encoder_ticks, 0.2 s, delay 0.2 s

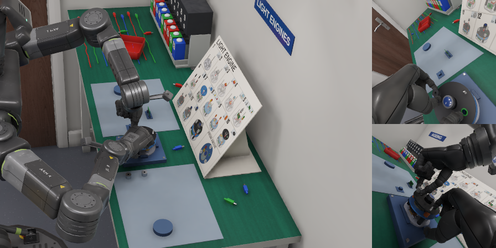R joints 98 61 -105 131 12 -23 73, 466 -73 61, 36 41 -84, 56 63 54, 29, tips 15 16 125, 15 77 126, 6 44 74, -10 40 66, -21 39 59. L joints 117 -2 -105 83 102 -113 168, 460 8 83, 0 0 -100, -3 -100 0, 5, tips 15 -33 124, 16 -60 125, 6 -45 63, -10 -41 57, -22 -41 52. Torso joints 178. Base. Camera 164 -1469 1246, 24 76 -60, 97 -25 8
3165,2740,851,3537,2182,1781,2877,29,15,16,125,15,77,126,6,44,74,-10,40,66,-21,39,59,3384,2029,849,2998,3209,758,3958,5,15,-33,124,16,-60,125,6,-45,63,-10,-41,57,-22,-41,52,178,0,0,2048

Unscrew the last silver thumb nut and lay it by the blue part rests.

3168,2736,844,3534,2189,1779,2873,26,15,17,125,16,71,125,6,44,74,-10,40,66,-21,39,59,3386,2030,849,3004,3198,762,3939,4,14,-32,124,16,-61,125,6,-44,63,-10,-41,56,-21,-41,51,177,0,0,2048
